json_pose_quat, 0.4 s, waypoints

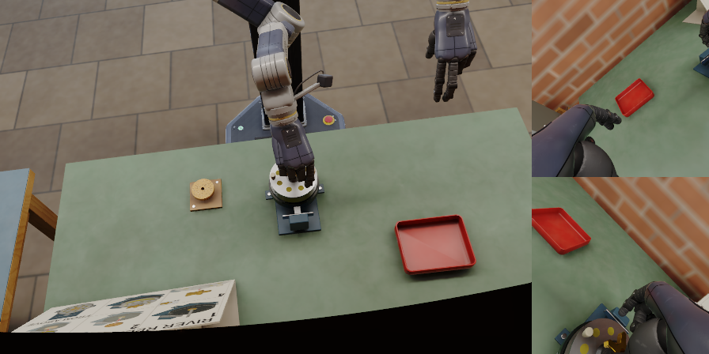R 545 40 127, 1 0 -100, 97 26 1, 29, tips 18 18 124, 15 81 125, 6 43 74, -10 40 66, -21 39 59. L 404 337 240, 0 0 -100, -100 0 0, 96, tips 15 12 123, 24 -105 124, 6 -106 125, -10 -40 66, -21 -39 60. Base. Camera 1065 21 1023, -50 -6 -87, 4 99 -9
{"right": {"position": [0.545, 0.040, 0.127], "rotation": [0.002, 0.609, 0.793, 0.003], "gripper": 0.029, "thumb": [0.018, 0.018, 0.124], "index": [0.015, 0.081, 0.125], "middle": [0.006, 0.043, 0.074], "ring": [-0.010, 0.040, 0.066], "little": [-0.021, 0.039, 0.059]}, "left": {"position": [0.404, 0.337, 0.240], "rotation": [0.002, 0.707, -0.707, 0.001], "gripper": 0.096, "thumb": [0.015, 0.012, 0.123], "index": [0.024, -0.105, 0.124], "middle": [0.006, -0.106, 0.125], "ring": [-0.010, -0.040, 0.066], "little": [-0.021, -0.039, 0.060]}, "base": [0.000, 0.000, 0.000]}

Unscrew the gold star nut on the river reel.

{"right": {"position": [0.546, 0.014, 0.127], "rotation": [0.000, 0.609, 0.793, 0.002], "gripper": 0.037, "thumb": [0.015, 0.011, 0.124], "middle": [0.006, 0.043, 0.075], "little": [-0.021, 0.039, 0.060]}, "left": {"position": [0.405, 0.336, 0.240], "rotation": [0.001, 0.707, -0.707, 0.000], "index": [0.023, -0.106, 0.124]}}
